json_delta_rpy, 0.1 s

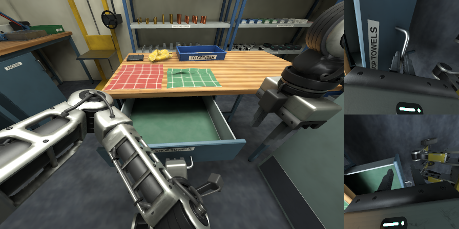R 294 -241 887, -1 0 -100, -100 -1 1, 46. L 275 -18 739, 70 0 -72, -72 -2 -70, 10. Base. Head -3 43. Camera 123 -4 1116, 73 -4 -68, -5 -100 0

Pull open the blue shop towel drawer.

{"right": {"position": {"x": 0.5, "y": 0.0, "z": 0.0}}, "left": {"position": {"x": -1.7, "y": 0.1, "z": 0.2}, "rotation": {"roll": 0.1, "pitch": 1.2, "yaw": 0.0}, "grip": 0.22}}
